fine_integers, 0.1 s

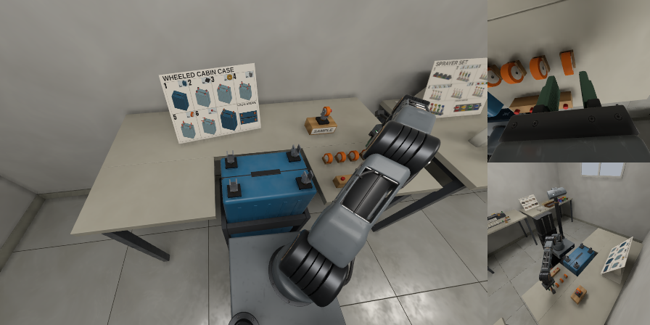R 459 -434 80, 1 0 -100, 3 -100 0, 36. Base. Head -5 52. Camera 15 159 609, 61 -6 -79, -9 -100 0
45900,-43388,7993,31411,515,112,3559,0,0,0,-922,9082

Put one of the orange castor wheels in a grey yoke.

46258,-43327,7483,31412,522,104,3559,13,0,-5,-936,9082
